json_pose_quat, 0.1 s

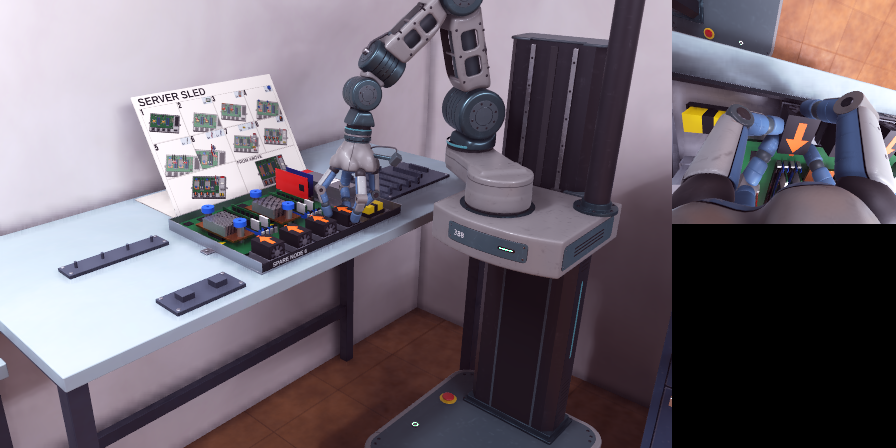R 235 -265 38, 16 2 -99, 85 -52 13, 41, tips 0 -11 151, 40 0 155, 0 49 156, -20 0 153. Base. Camera 1238 655 584, -66 -64 -39, -69 72 0
{"arm": {"position": [0.235, -0.265, 0.038], "rotation": [0.031, 0.867, 0.491, 0.073], "gripper": 0.041, "thumb": [0.000, -0.011, 0.151], "index": [0.040, 0.000, 0.155], "middle": [0.000, 0.049, 0.156], "ring": [-0.020, 0.000, 0.153]}, "base": [0.000, 0.000, 0.000]}

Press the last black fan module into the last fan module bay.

{"arm": {"position": [0.237, -0.266, 0.037], "rotation": [0.022, 0.871, 0.486, 0.069], "gripper": 0.026, "thumb": [0.000, 0.002, 0.143], "index": [0.009, 0.000, 0.142], "middle": [0.000, 0.011, 0.143], "ring": [0.007, 0.000, 0.136]}}
